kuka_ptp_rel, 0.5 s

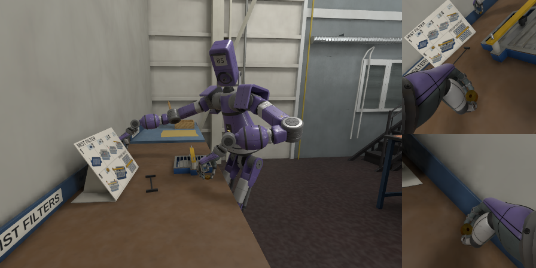R joints 75 41 -34 31 56 -47 -9, 629 -508 55, 0 0 -100, 97 -23 0, 24, tips 15 26 124, 24 65 125, 6 64 125, -10 43 56. L joints 31 71 -36 123 62 -45 -1, 384 225 56, 0 0 -100, -73 69 0, 24, tips 15 -24 124, 24 -64 125, 6 -63 125, -10 -43 56. Torso joints 485. Base. Camera 944 1008 465, -54 -82 -19, -83 56 0

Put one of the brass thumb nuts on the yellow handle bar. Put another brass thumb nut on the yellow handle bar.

R: PTP_REL {A1 0.02, A2 -0.01, A3 -0.11, A4 0.07, A5 -0.04, A6 -0.01, A7 0.14}
R: GRIP(9.2)
L: PTP_REL {A1 0.02, A2 0.02, A3 -0.03, A4 -0.11, A5 0.14, A6 0.08, A7 -0.14}
L: GRIP(9.4)
L: SET_thumb({thumb_x -1.0, thumb_y 0.0, thumb_z -0.9})
SET_base({forward -25.5, left 31.3, turn_left -7.52})
